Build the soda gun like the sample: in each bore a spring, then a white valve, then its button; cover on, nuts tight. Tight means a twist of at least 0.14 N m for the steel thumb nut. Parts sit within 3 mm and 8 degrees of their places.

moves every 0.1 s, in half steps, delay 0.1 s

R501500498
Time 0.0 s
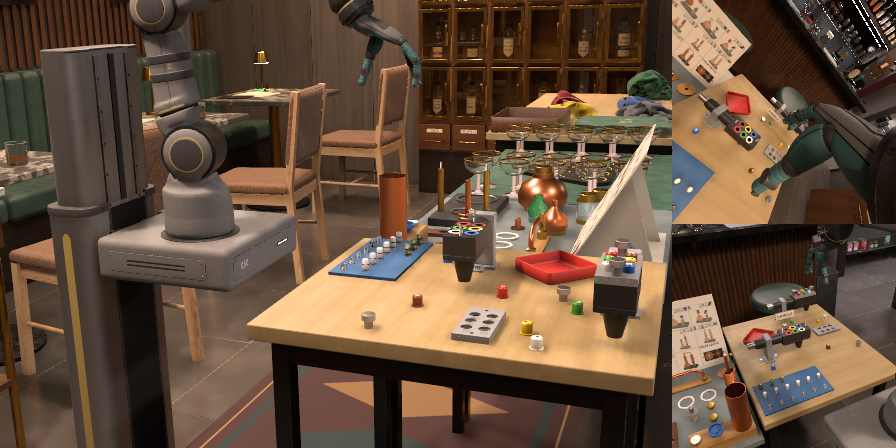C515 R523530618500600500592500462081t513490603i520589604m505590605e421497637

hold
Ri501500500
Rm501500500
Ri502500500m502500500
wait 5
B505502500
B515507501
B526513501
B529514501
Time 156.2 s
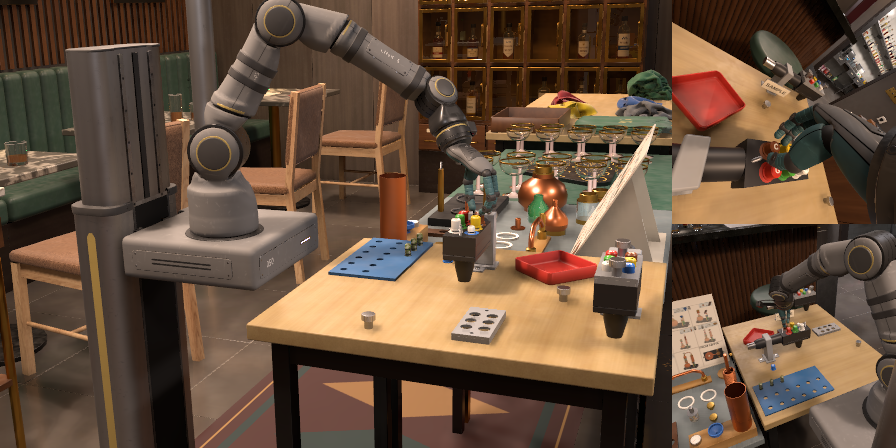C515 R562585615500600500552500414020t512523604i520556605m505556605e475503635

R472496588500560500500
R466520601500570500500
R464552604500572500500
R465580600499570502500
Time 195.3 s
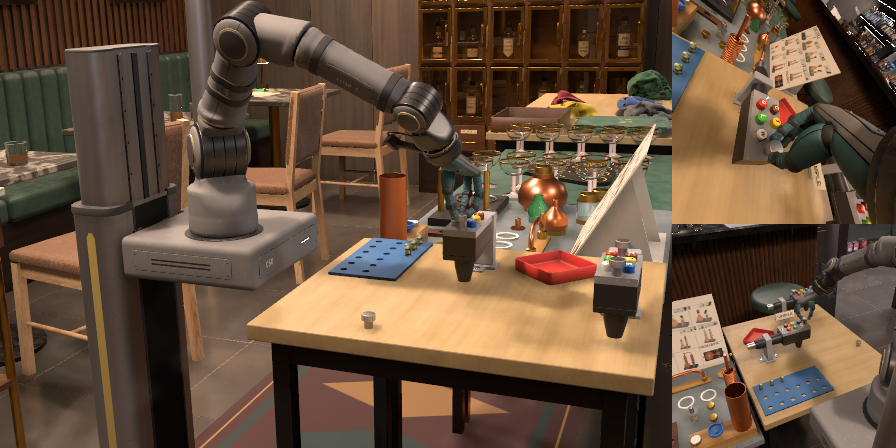C515 R552585597500600500592501539014t511525604i521551606m506552605e462504610

R498504499500618500500
R498504499499600497500
R498504499501586498500
R499504502500584500500t505512497
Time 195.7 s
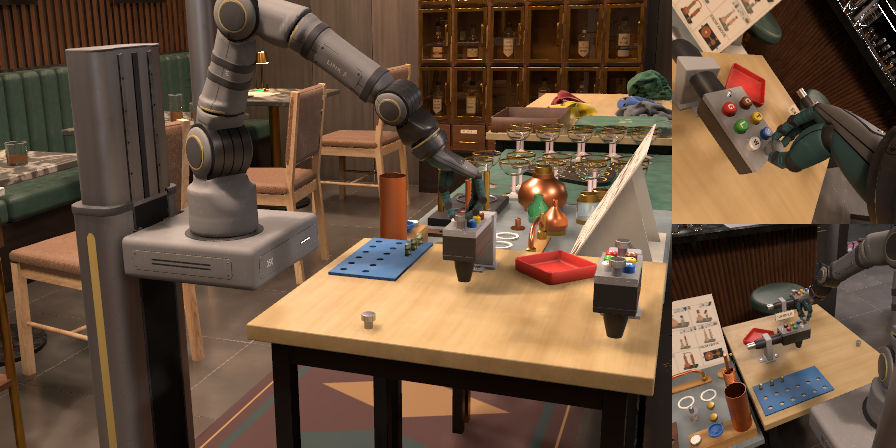C515 R552585597500600500596500473014t512525604i521551606m506552605e462499625

R500504500499586502500
R500502500499588502500
R500502500497600501500
R501502498497616501500t505511497i497491497m499494498
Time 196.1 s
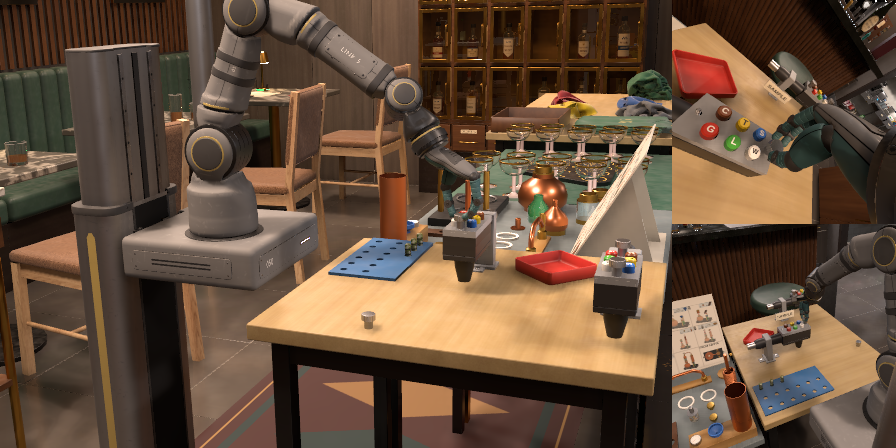C515 R551585597500600502573501432014t512525604i521551606m506553605e466500632

R501502498497634501500
R501502498497644501500
R500502500496648502500
R500502500496648502500
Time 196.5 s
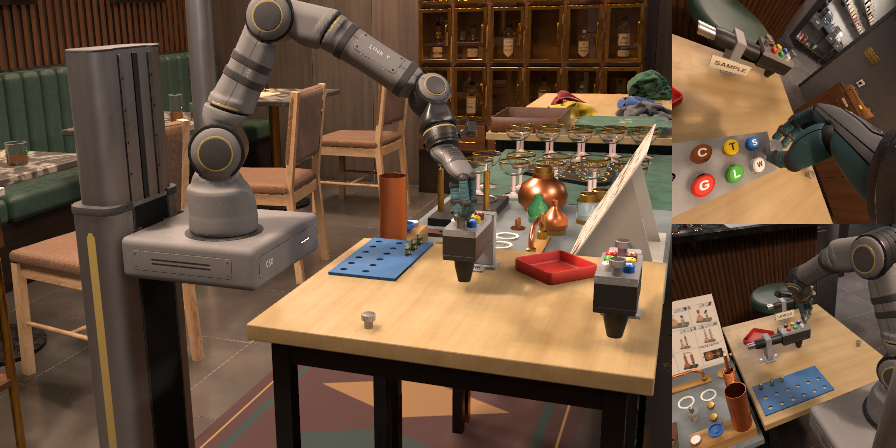C515 R551585596501600501508501400014t514524605i520551606m505551605e479506636

R502502501498630503500t502506499i499496499m500498500
R502502501499598502500t500501500i501500500m500501500
R502502501499560502500t500499500i500501500
R499502502500530500500t501499500i500502500m500502500
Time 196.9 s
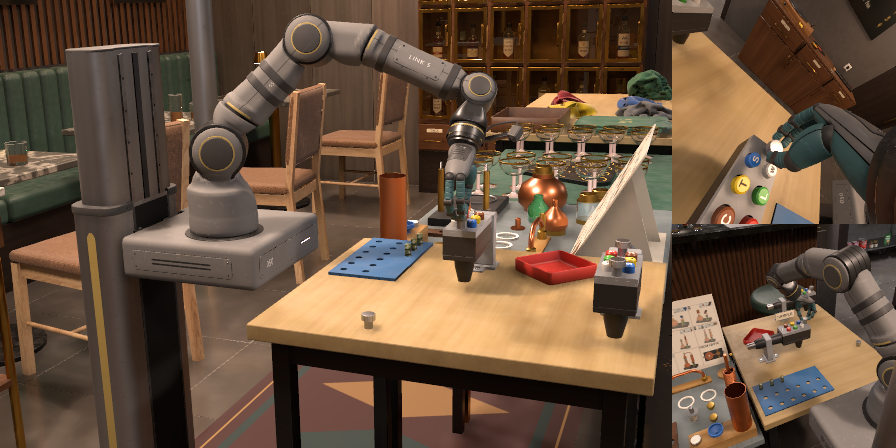C515 R552585596500600500442500419016t513523605i521552606m505552605e492516636

R499502502t501498500i499503500m500502500
Rt501497500i500503500m500502500
Rt500496500i499507500m500505500
Rt499498500i500506499m500504500
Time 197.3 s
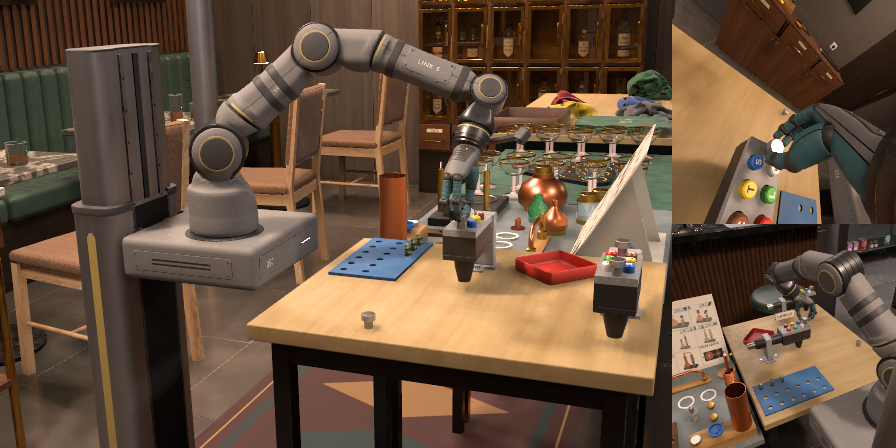C515 R551585597500600500435500424022t514521605i520555606m505555605e493517636

Ri500503499
R501498498500494500500
R499494497500466500500i500499500
R499490497500430500500
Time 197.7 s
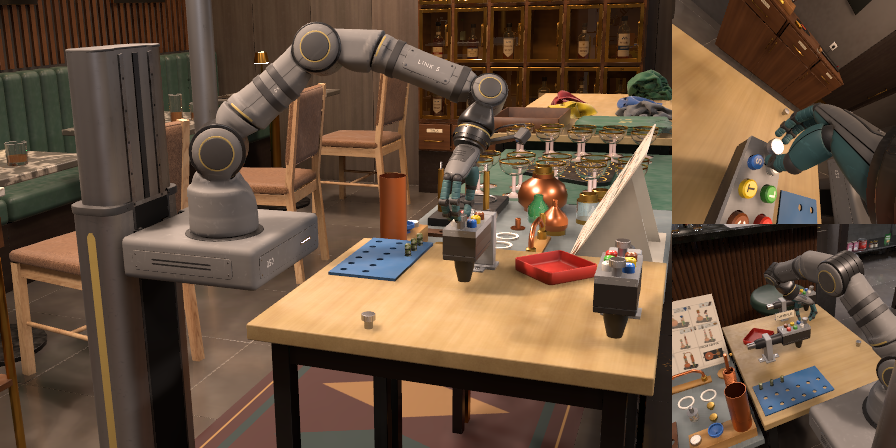C515 R552585597500600500436500423027t513519605i520559605m505558605e492516636

R499488497500394500500t500501500
R498488499500370500500
R498492499500358500500
R500496500500354500500
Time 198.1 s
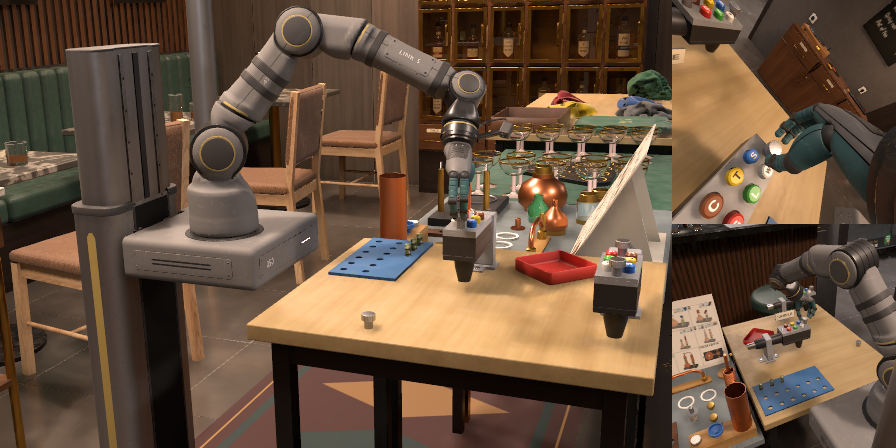C515 R552584596500600500490500401026t513520605i520559605m505558605e478505636

R500500500500354500500
R499500502502358501500
R500500500501374498500e442482461
R501498498501394498500
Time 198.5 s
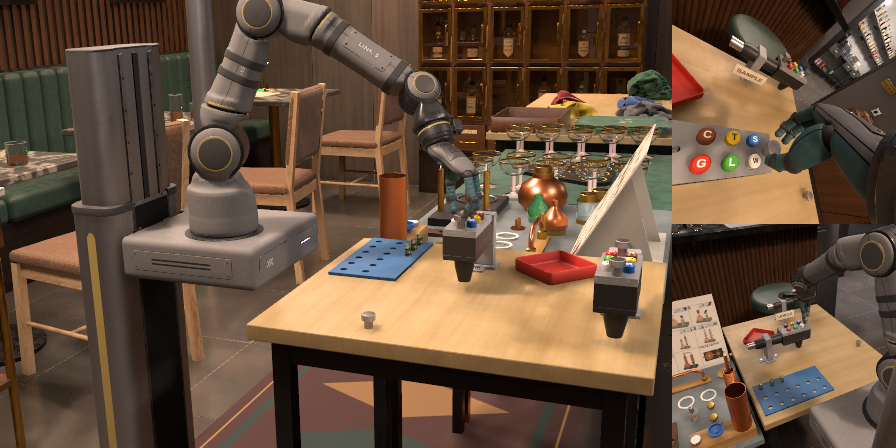C515 R551584597498600501566502425026t513520605i520559605m505558605e465499632

R501498494499408497500e470498448
R502498497501412498500
R502498497501412498500
R504496498504410498500
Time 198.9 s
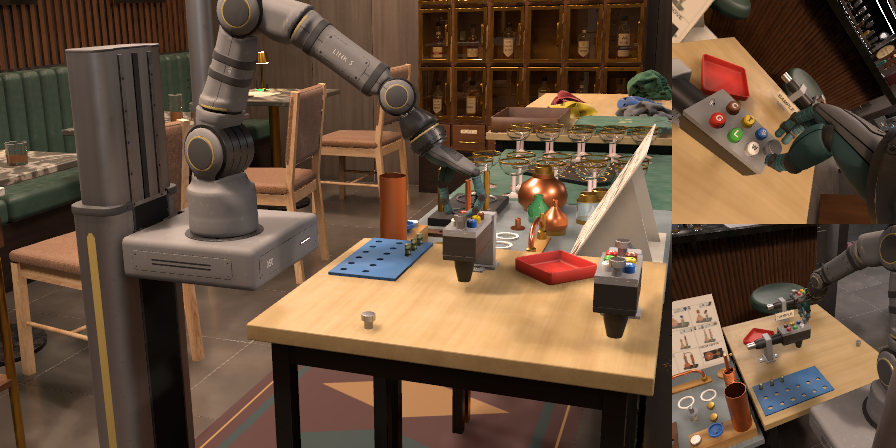C515 R551584597498600499596501471026t513520605i520559605m505558605e461499623

R504496498504402498500
R504496498504384498500
R503498499504366498500
R503500499504356498500
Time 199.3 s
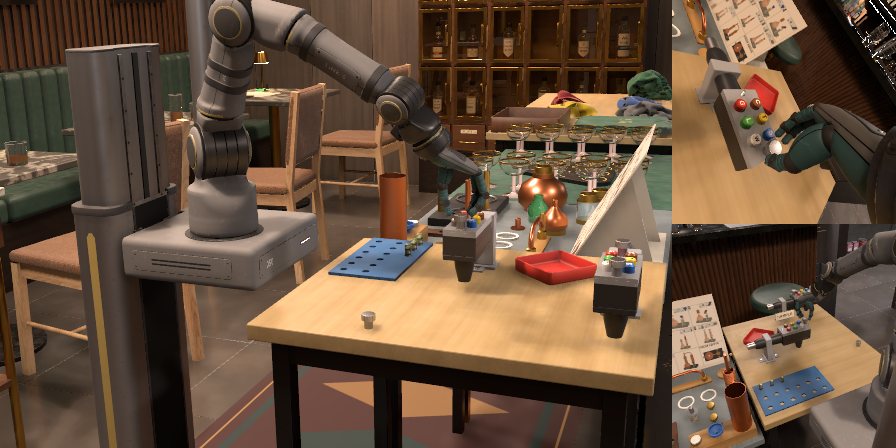C515 R551584597499600499596501528026t513520605i520559605m505558605e461505607

R501504498503354499500t500506500i500495500m500495500
R499506497501354498500
R498508496500370500500t500506500i500495500m500495500
R498508496500400500500t500502500i500494500m500495500
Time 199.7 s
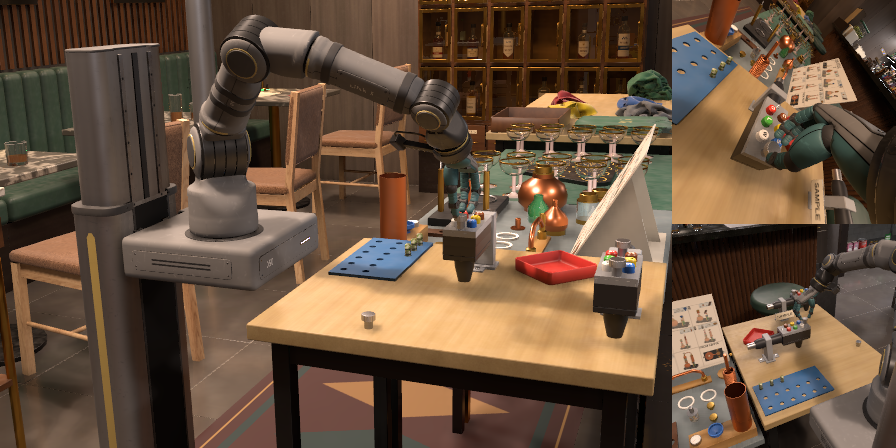C515 R552584597500600500544500590018t513524605i520555605m505554605e472521593

R498508499501452503500t499500499i500495500m500495500
R500508500499516502500t499503499i500499500m500499500
R500508500499574502500t499508498i499498499m500499499
R501506498499616502500t499510498m500499499
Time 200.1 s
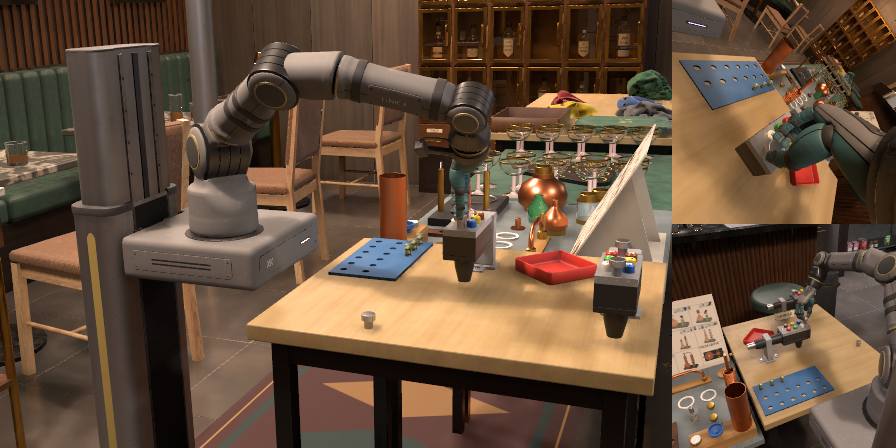C515 R552584597500600500521500598015t514524605i520553606m505552606e474523593

R500506500500636500500i499497498m500497498
R500506500500646500500t502510497i499496498m500496498
R500506500500648500500t502511497i499495498m500496498
R500508500499650502500
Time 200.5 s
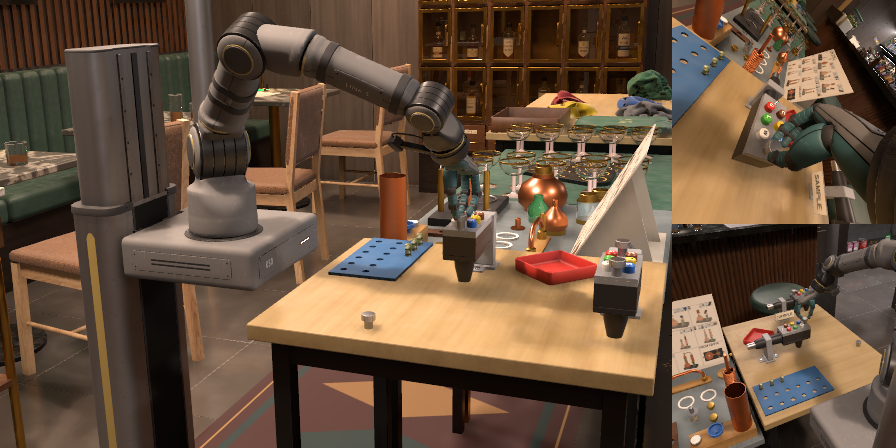C515 R552584597500600500581500558014t512525605i520552605m505552605e462508603

R498508499499642502500
R498506499500624500500t504513497m500496499
R498504499499604497500
R500504500500592496500
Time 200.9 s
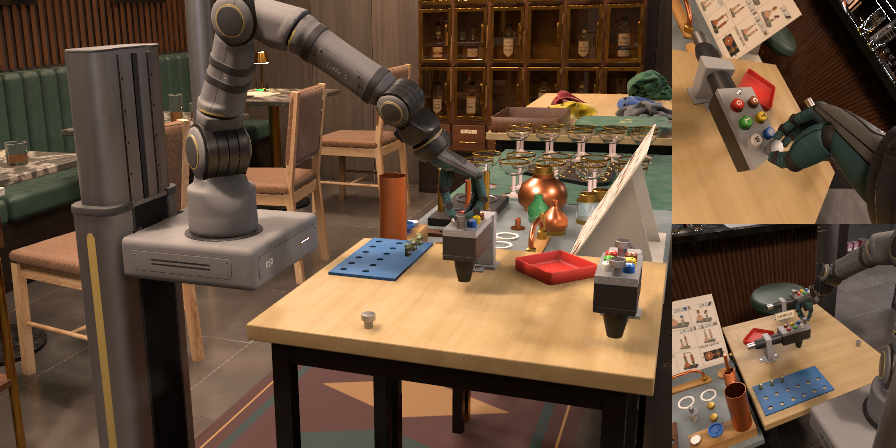C515 R551585597498600500599502486014t512526604i520553605m505553605e462500622

R500504500499588497500
R501504498499590497500
R501504498499590497500
R501504498499602497500t505512497i499494499m500494498
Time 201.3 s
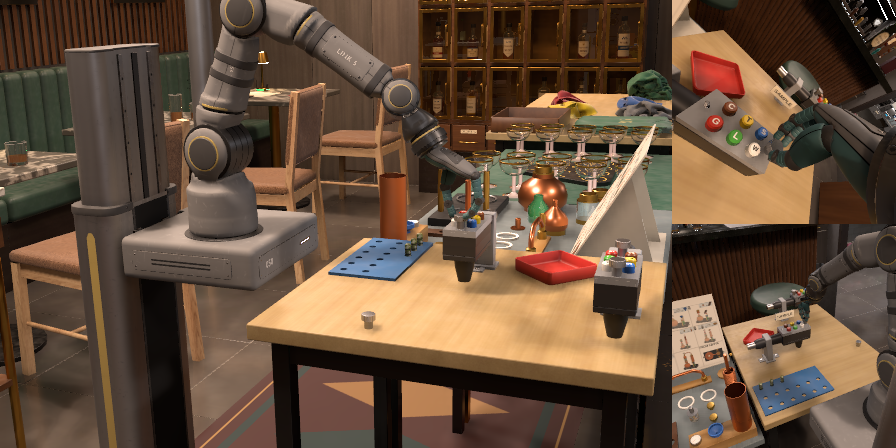C515 R551585597498600500581501441014t512526605i520553605m505553605e465499631

R502504497498620499500
R502504497498638499500
R502504497497646498500
R501504498497648498500
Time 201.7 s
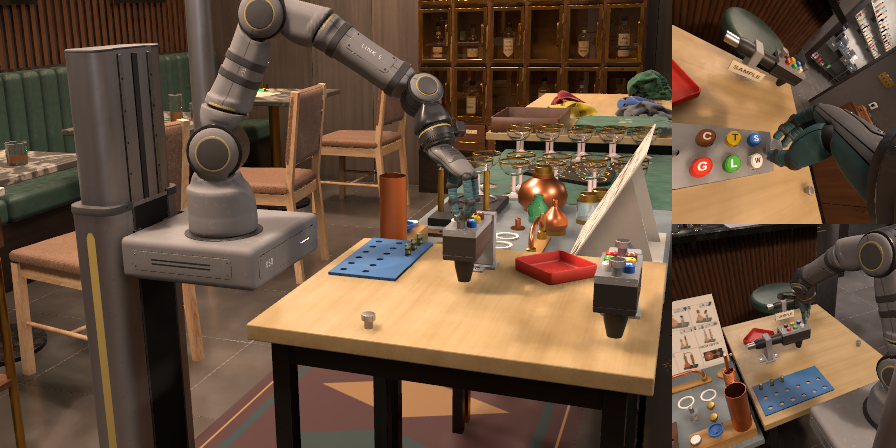C515 R551585597499600501527501404014t513526605i520553605m505552605e475504635

R501504498498648499500t504512496m500496498
R501506498498628499500t502506498i499498499m500498499
R501506498498598499500t500499500i500501500m500501500
R499504497498560499500
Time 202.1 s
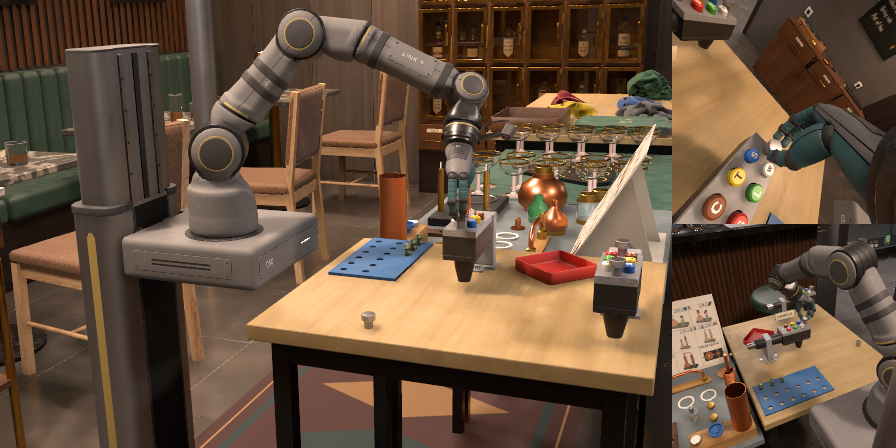C515 R552585597499600500451500413015t513525605i520553605m505553605e490515635

Rt500498500i500502500m500501500
Rt501498500i500502500m500502500
R498500499t501497500i500503500m500503500
Rt500496500i500504500m500505500
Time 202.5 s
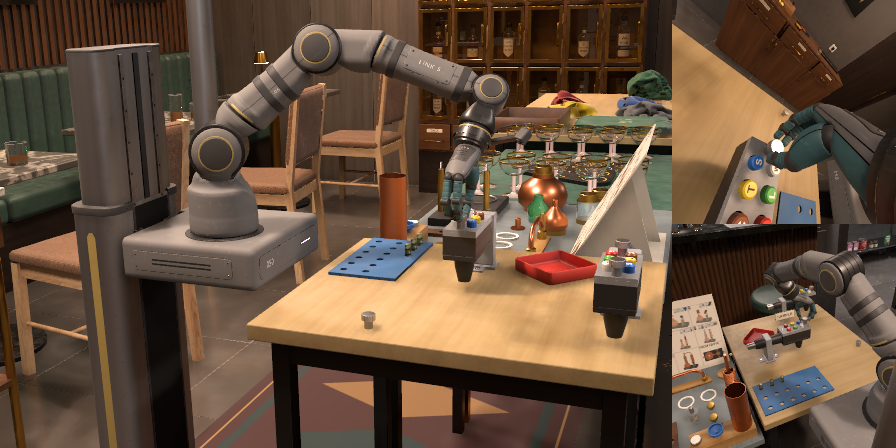C515 R552585597500600500436500424020t513523605i520555605m505555605e493517635

Ri500503500m500503500
Rt499499500
R501498498500492500500
R501494498500462500500
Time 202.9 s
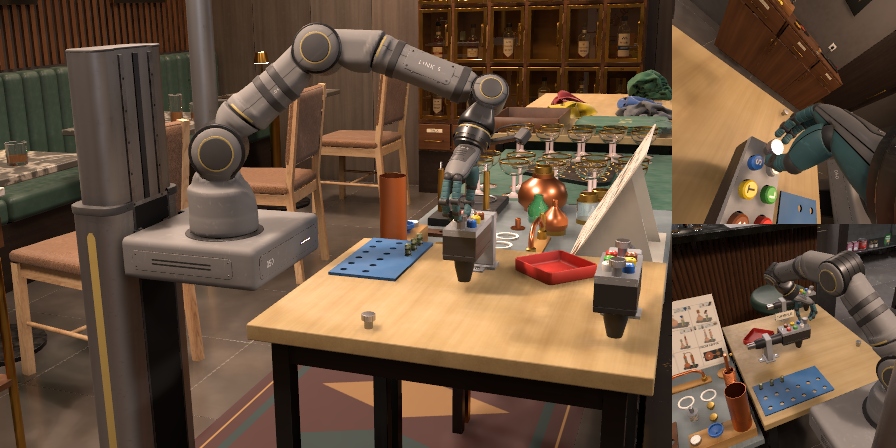C515 R552585597500600500435500424026t513520605i520559605m505558605e493517635

R499490497503426499500
R498488499503392499500
R497490498501370498500
R498494499500358500500
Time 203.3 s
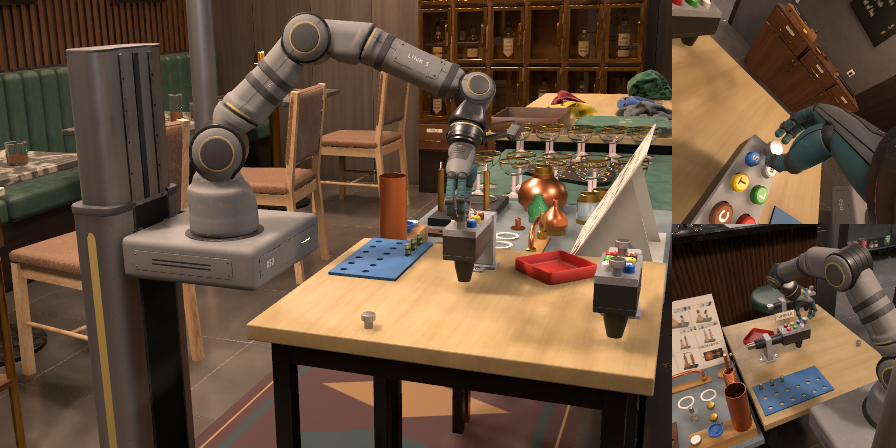C515 R552584596500600501472501404026t513520605i520559605m505558605e482508636

R500496500500354500500
R500498500500354500500
R499500502501358498500
R500500500501376498500e442482464
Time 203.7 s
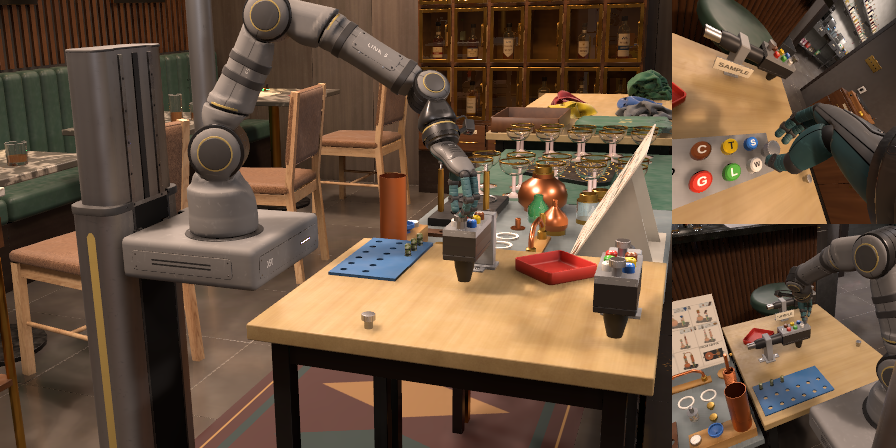C515 R552584597499600501552501414026t513520605i520559605m505558605e467500633

R501498498501394498500
R502498497501410498500e471498446
R502498497501412498500
R502500497502410497500
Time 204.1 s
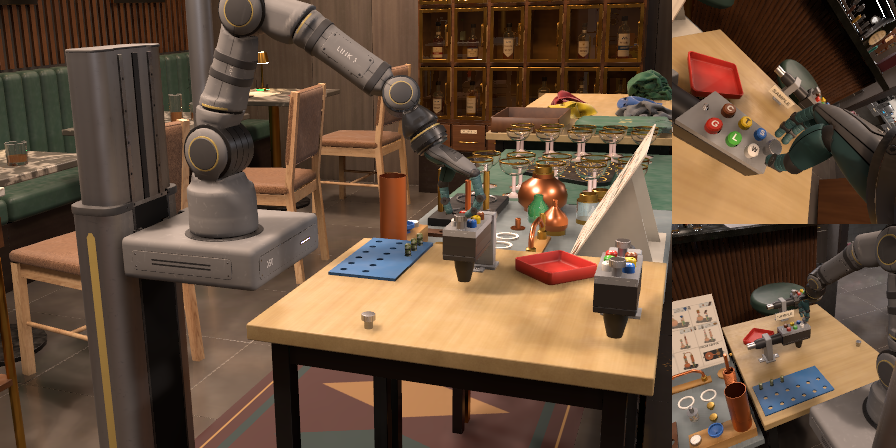C515 R551584597499600500592501460026t513520605i520559605m505558605e461499625

R502498497504408498500
R504496498504396498500
R505494499504380498500
R504496498504364498500e521570380
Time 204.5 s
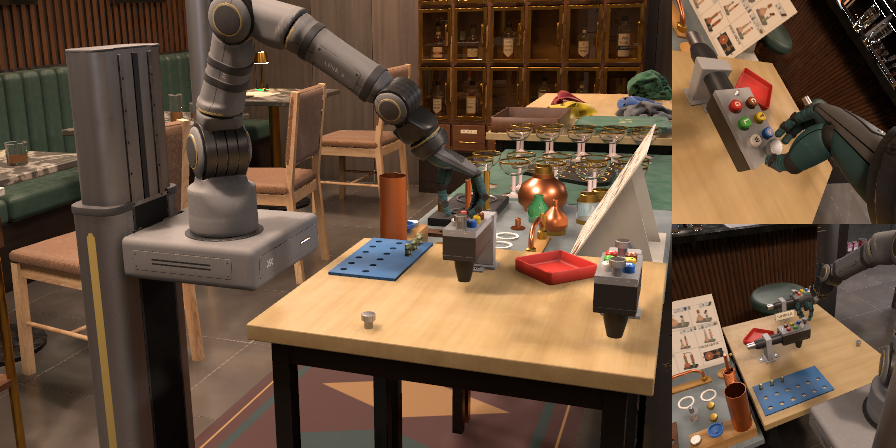C515 R551584597499600499599502513026t513520605i520559605m505558605e460503610

R502500497504356498500t500503500i500499500
R501504498503354499500t500507500i500495500m500495500
R501508498503354499500
R499510497500374500500t500506500i500494500m500495500
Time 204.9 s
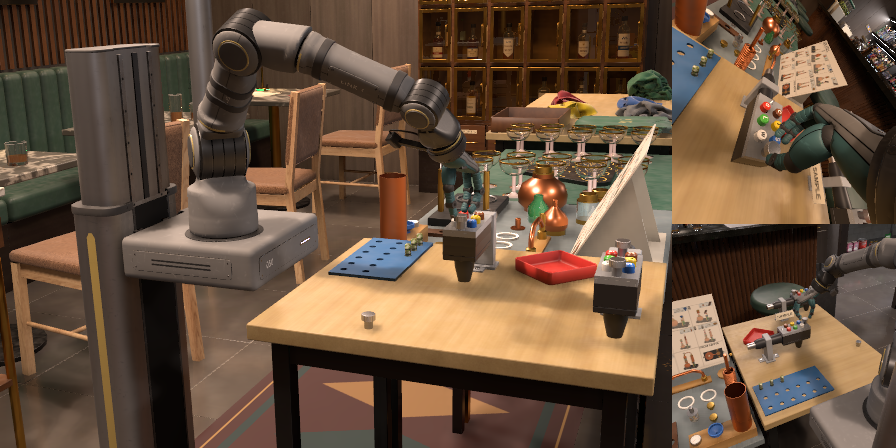C515 R552584597500600500558500581020t513524605i520556606m505556605e469518594

R498510499500406500500t500501500i500494500m500495500
R500508500500466500500i500494500m500495500
R500508500501528503500t499504498i499498499m500499499
R500508500501584503500t500510497i499498499m500499499
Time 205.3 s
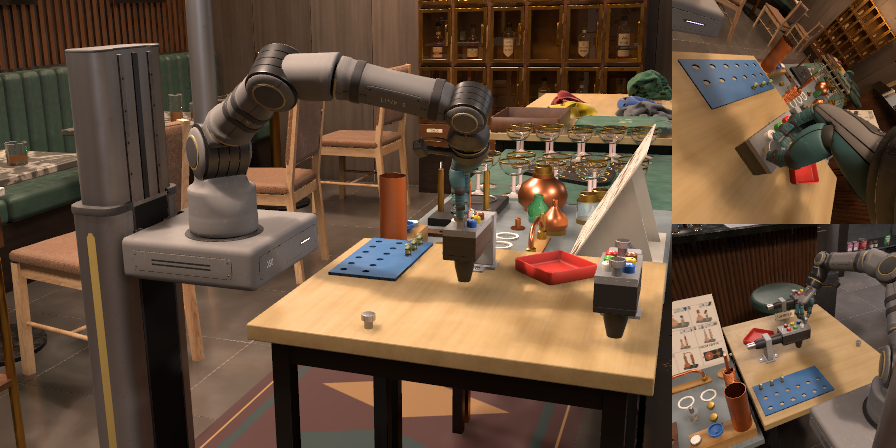C515 R552584597501600500515500599015t514524605i521552606m505551606e476525592

R498508499499620502500t500511497
R500508500500640500500i499497499
R500508500500648500500t502509498m500498499
R500508500502650501500
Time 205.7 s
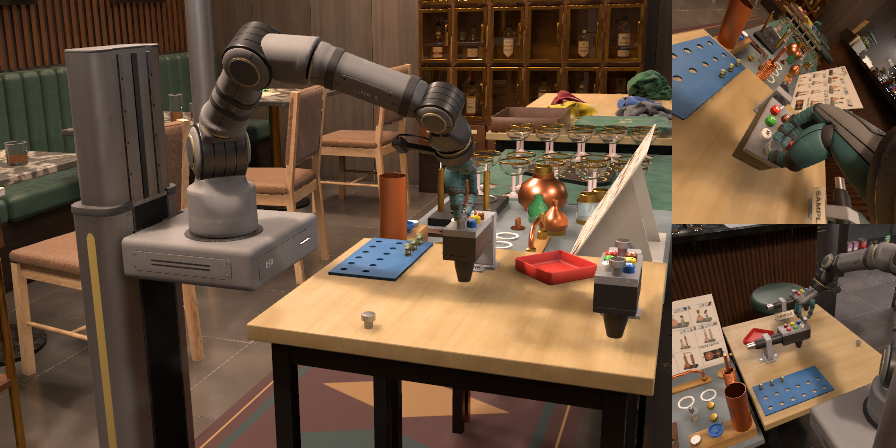C515 R552584597500600500571500571014t512526604i520552605m505553605e463511599

R500510500501650503500
R499510497499638502500
R499508497498618499500
R499506497499600497500t504510498i499496499m500496499
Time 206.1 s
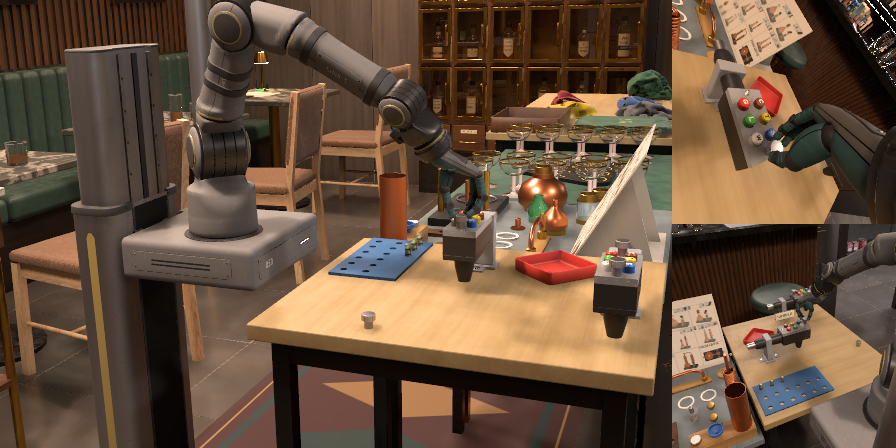C515 R551585597498600500600502498015t511526604i520553605m505553605e461501619

R501504498499592497500t504512498
R500504500501590498500t504513497i499495499m500495499
R501504498499590497500
R501502498499592497500
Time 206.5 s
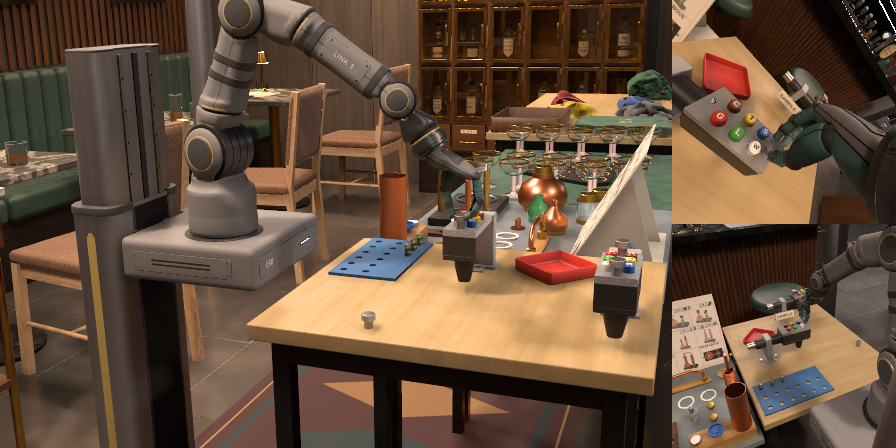C515 R551585597498600501586502449015t512526605i520553606m505554605e464499629

R502502497498606499500i499493498m500494498
R502504497498624499500
R502502497498640499500
R499502497497646498500
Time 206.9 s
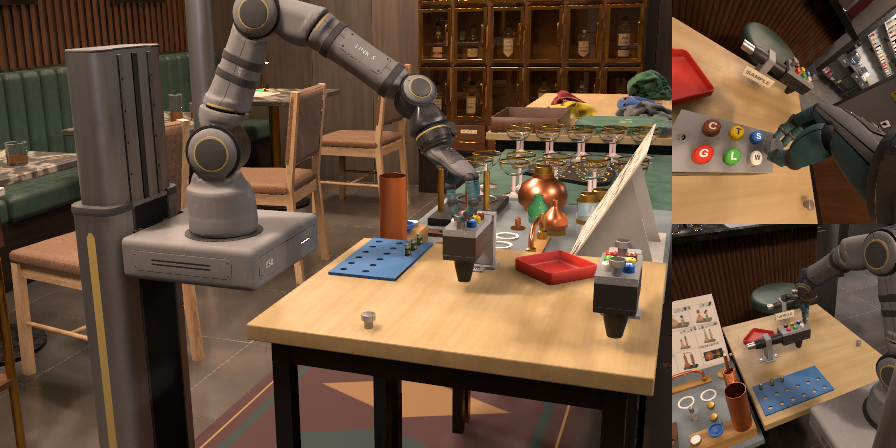C515 R552585597499600501542502409014t513526605i520553606m506553605e472502634

R499502497497648498500
R499504497498646499500t503511497i499495499m499496499
R499504497498624499500t501505499i500498500m500498500
R498504499500590500500t500499500i500501500m500501500
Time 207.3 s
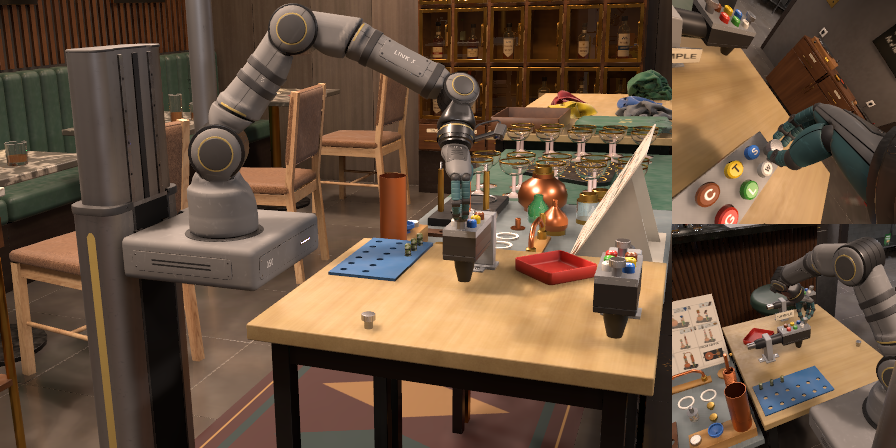C515 R552585597500600500462500408015t513526605i520553606m505553605e488513635

R498502499500552500500
Rt500498500i500502500m500502500
Rt500498500i500502500m500502500
R499500497t500495500i500504500m500505500
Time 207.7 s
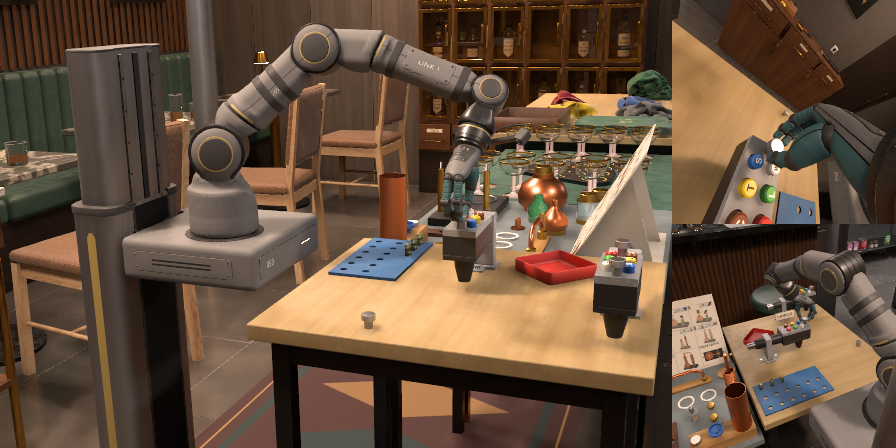C515 R552585597500600500436500423019t513523605i521555606m505555605e493517634

Ri499505500
Ri499503500m500502500
Rt500499500
hold
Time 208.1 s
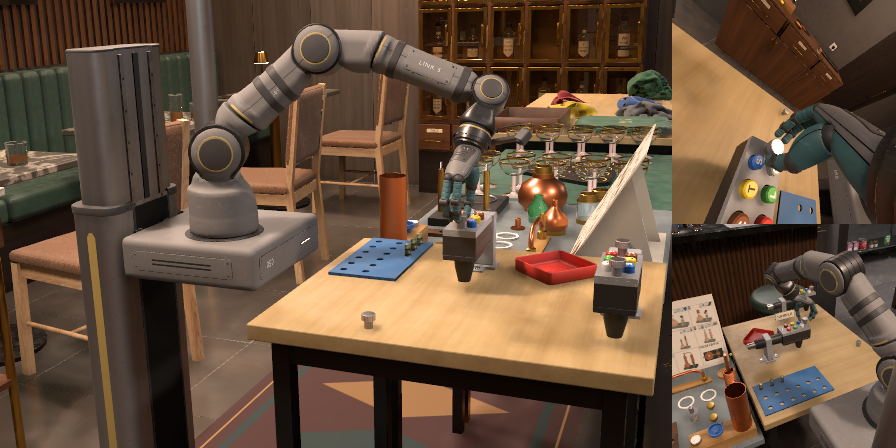C515 R552585597500600500435500424026t513520605i520559606m505559605e493518634

R499500497t500501499
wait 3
R498496499500466500500
R498492499500430500500
R498488499499390497500
R498488499501370498500
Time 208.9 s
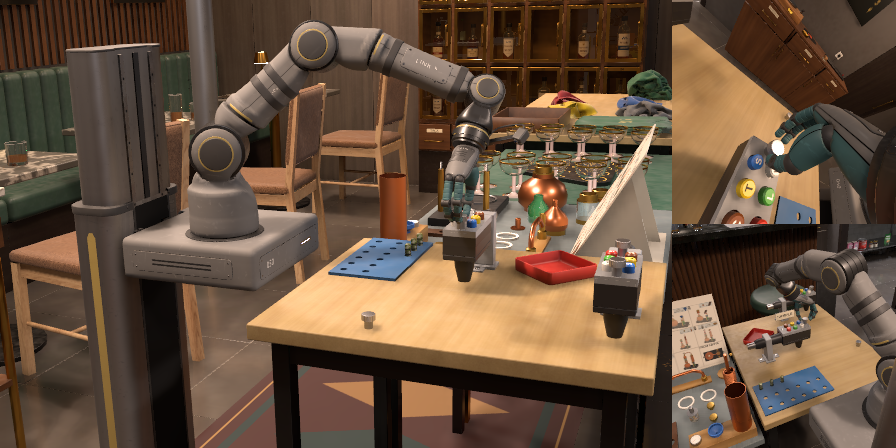C515 R552585596500600500454500411026t513520604i520559606m505559605e487512635

R500492500500360500500
R500494500500356500500
R499498502500354500500
R497500501501356498500
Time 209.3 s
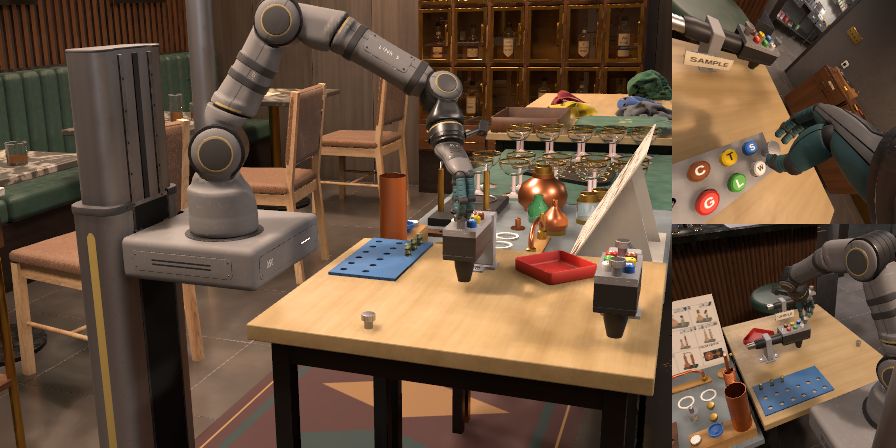C515 R552584596499600500530500405026t513520604i520559606m505559605e470501634

R498500499501374498500e441480463
R501498498501392498500
R503498495501408498500e471498446
R502498497501412498500
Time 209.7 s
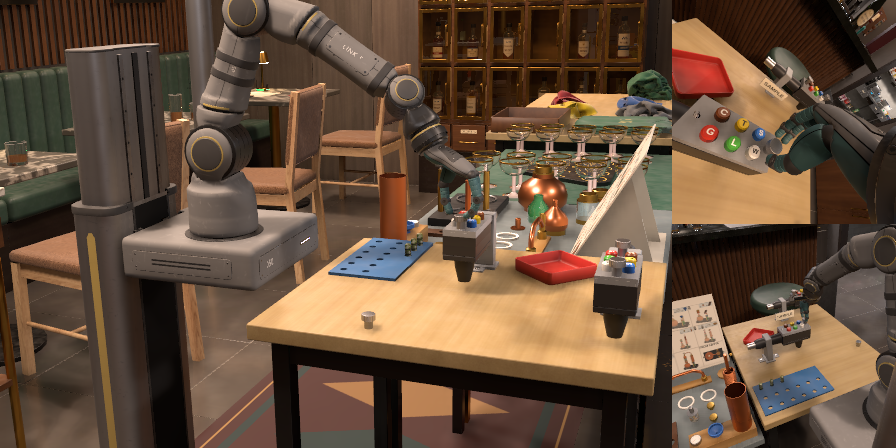C515 R551584597499600500586501448026t513520604i520559606m505559605e462499628

R503500495501412498500
R504496498502408497500
R504496498504398498500
R503494499504380498500
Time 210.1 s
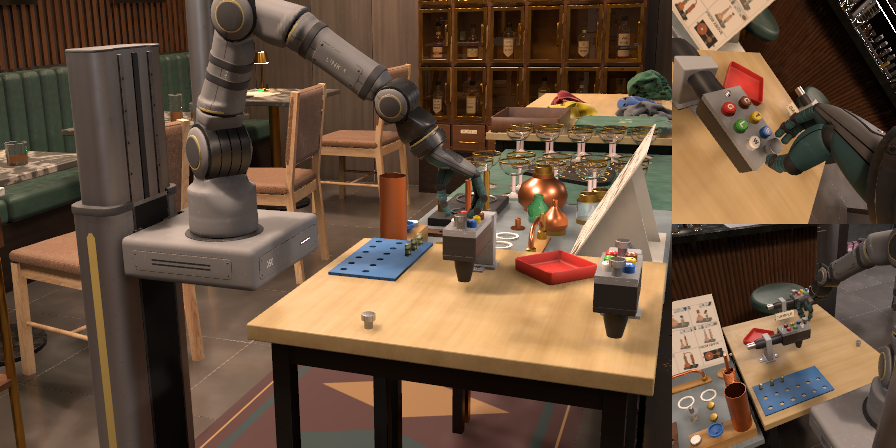C515 R551584597499600499600501496026t513520604i520559606m505559605e459501615

R503496499504364498500
R504498498504356498500
R502504497503354499500t500504500i500493499m500495500
R499508497503354499500
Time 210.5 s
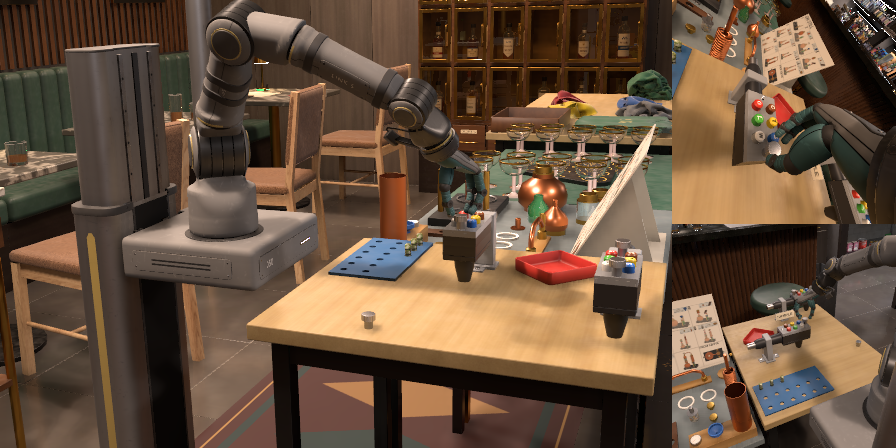C515 R552584597500600500575500566026t513520604i520559606m505558605e464514596

R498510496500372500500i500493500m500494500
R497508498500404500500t500504500i500495500m500494500
R498506499499460502500t500499500i501500500m500494500
R498506499499522502500t500502499i500497498m500499499
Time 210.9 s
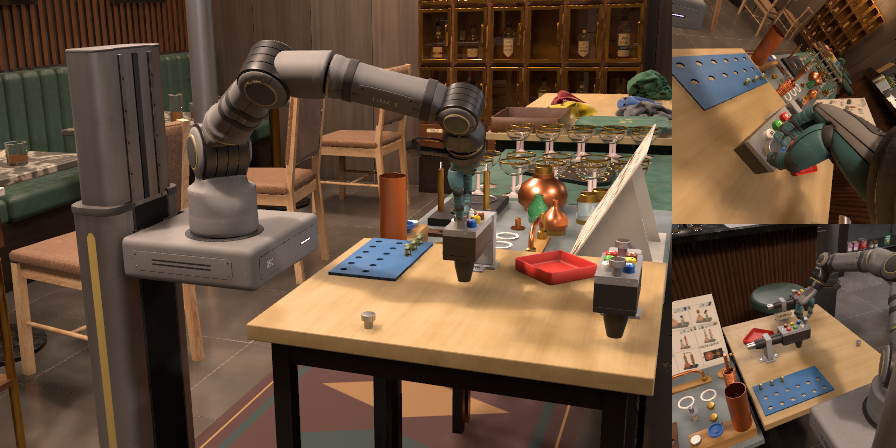C515 R552585597501600500516500599016t513524604i520553606m505552606e476527591

R498506499499578502500t500507498i499496498m500498498
R498504499500618500500t501511497i499494498m500497497
R498502499502638501500
R498502499502648501500m500496499
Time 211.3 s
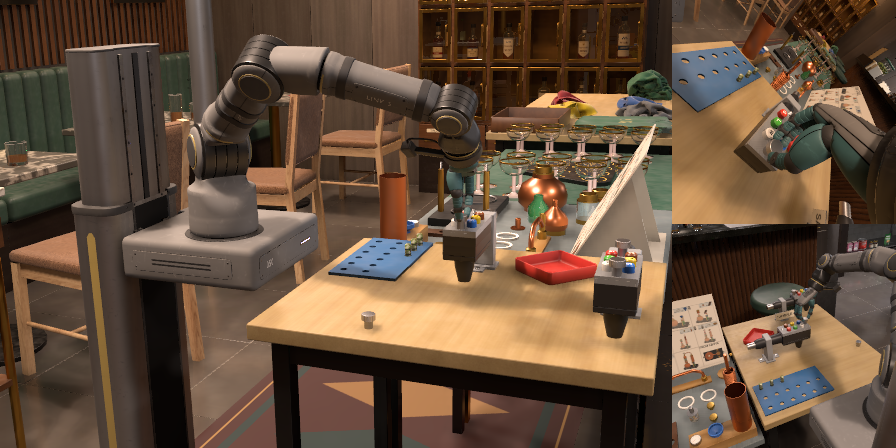C515 R552585597500600500554500584015t512524604i520552605m506552605e466516594

R498502499502648501500
R497504498499648502500t503510498
R497504498499638502500
R497504498498618499500
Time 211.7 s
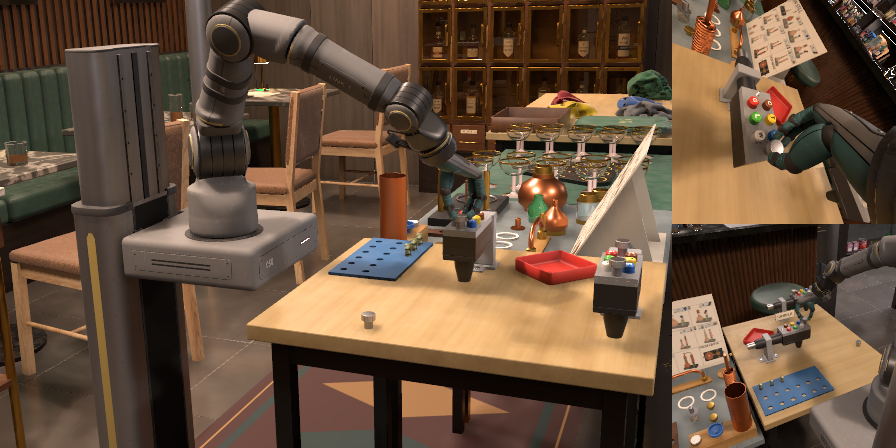C515 R552585597499600500599501517015t512524604i520552605m506552605e460502613

R498502499499600497500
R498502499501588498500
R500502500500586500500
R500502500500588500500
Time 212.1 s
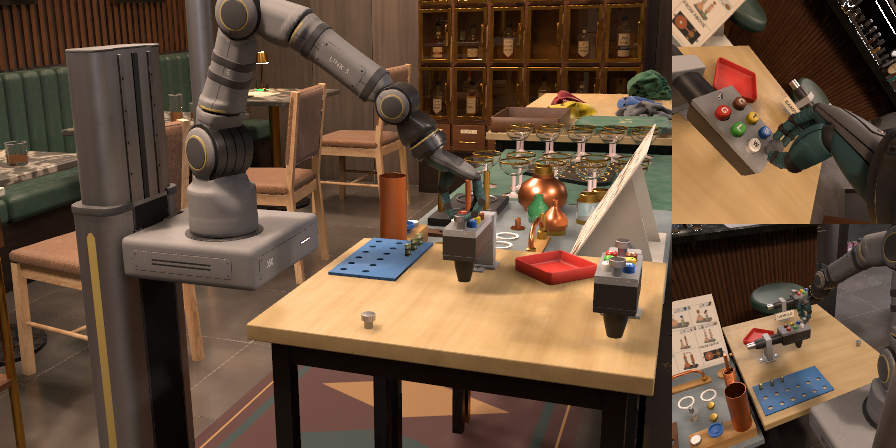C515 R551585597500600501592501461015t512525604i521552605m506552605e463499627

R500502500497590501500
R499502497498604499500
R501502498497622501500
R501502498497638501500
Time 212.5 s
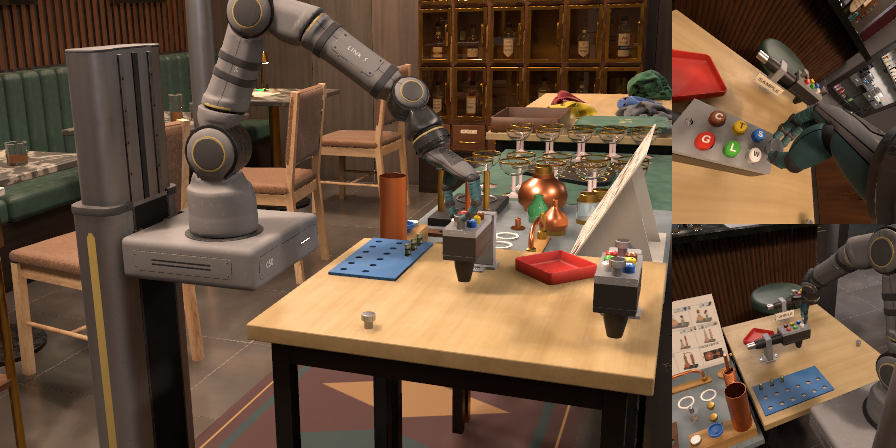C515 R551585597500600501559501420015t513525604i521552605m506553605e469501632

R501500498497646501500
R500502500497648501500
R500502500497646501500t503509498
R500502500499624502500t501504499i499498499m500498499
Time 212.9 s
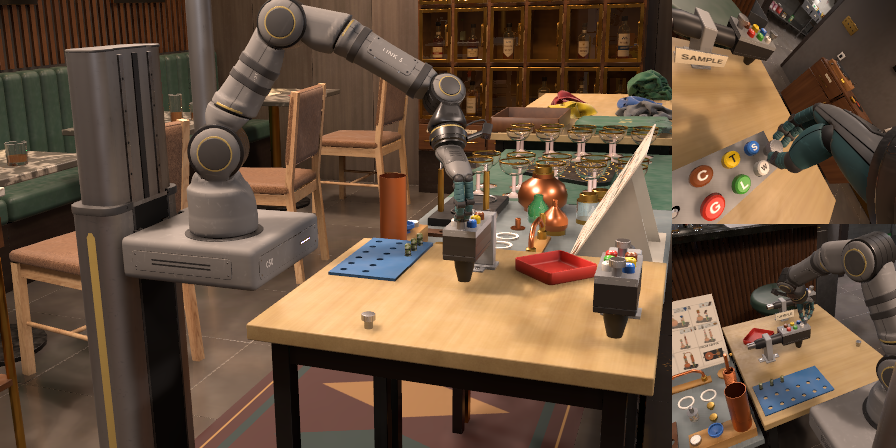C515 R551585596500600501482501402015t512524604i521552605m506552605e484509635

R500502500499592502500t501500500i500501500m500501500
R500502500500554500500t500499500
R500502500500526500500t500498500i500502500m500502500
R498500499500510500500t501498500i500502500m500502500
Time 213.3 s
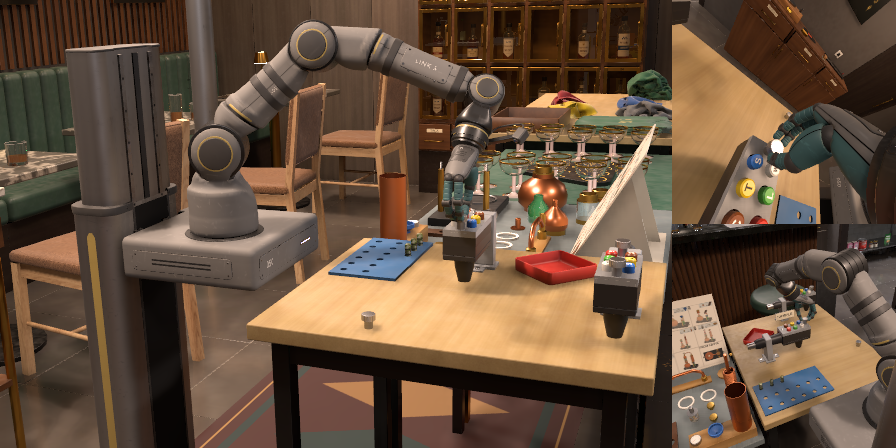C515 R552586597500600500437500422018t512523604i521553605m506554605e492517634

Rt501497500i500504500m500503500
Ri500503500
Rt500499500i500503500m500503500
R501498498500490500500
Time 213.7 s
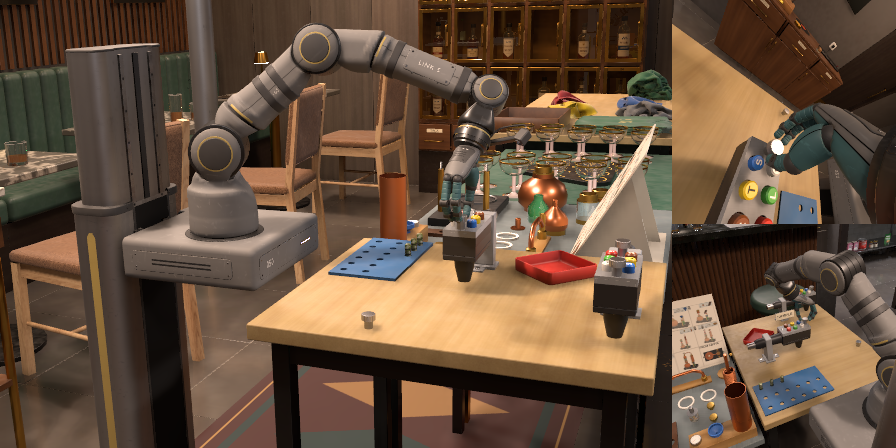C515 R551586597500600500435500424024t513520604i521557605m506557605e493517634

R501494498500458500500
R500490500500422500500
R498488499500388500500
R498490499500368500500
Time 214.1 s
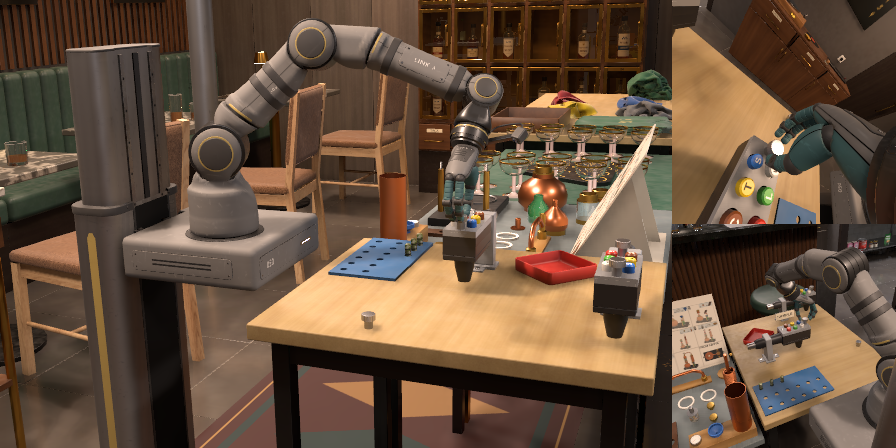C515 R552585596500600500457500410026t513520604i521558605m506558605e486511635

R498494499500358500500
R500496500500356500500
R499498502502354501500
R499500502503360499500
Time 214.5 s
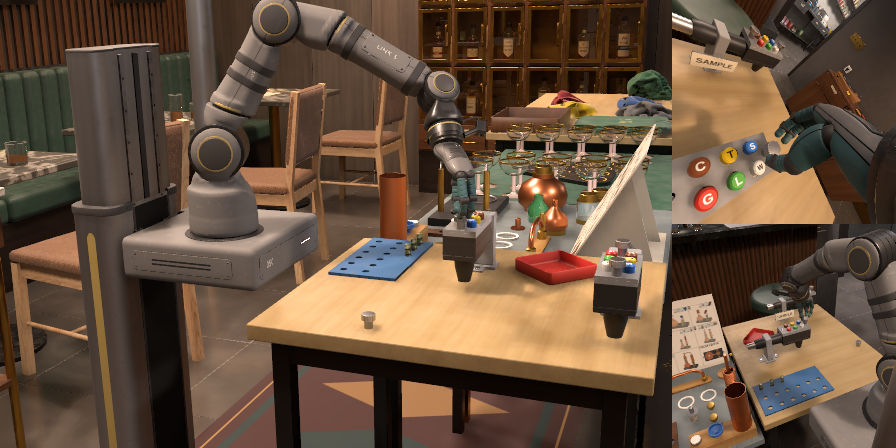C515 R552584596500600500534500406026t513520604i521558605m506558605e470501633

R500500500501376498500e443482462
R499498497501396498500
R500498496501410498500e471500443
R502498497501412498500
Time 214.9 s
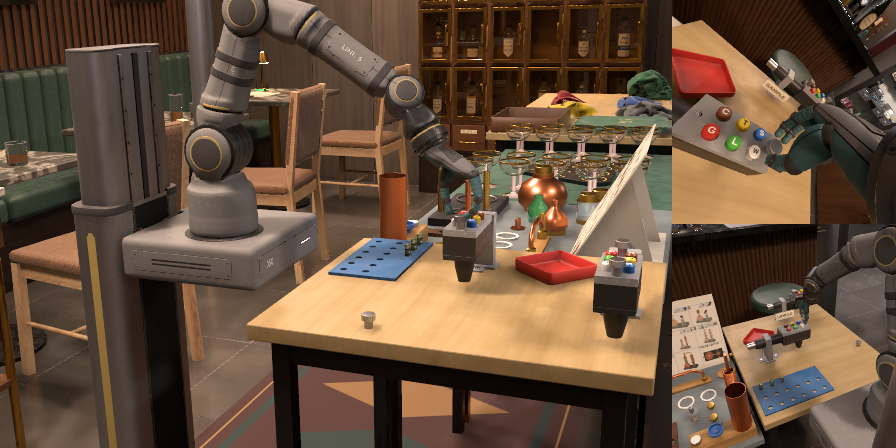C515 R551584597499600500587501450026t513520604i521558605m506558605e462499627

R503498495501410498500
R504496498502406497500
R505496499504394498500
R504496500504376498500
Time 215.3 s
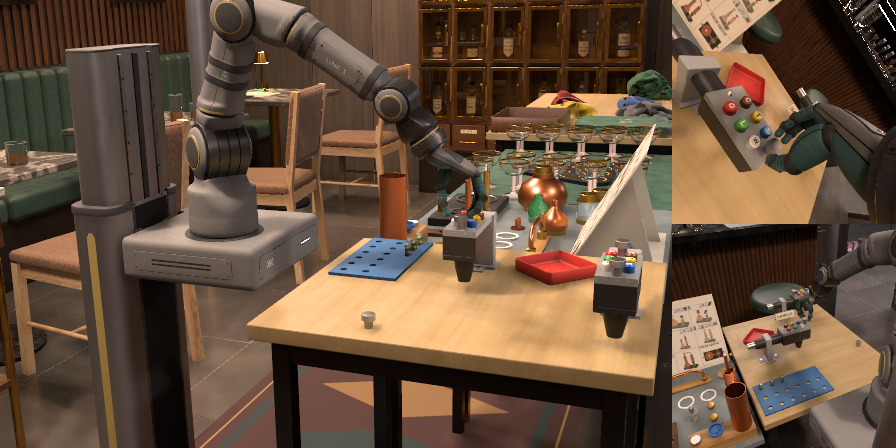C515 R551584597499600499600501499026t513520604i521558605m506558605e459502614

R504496498504362498500
R502500497504356498500t500502500m500499500
R500504496503354499500t500506500i499496500m500495500
R499508497502356501500
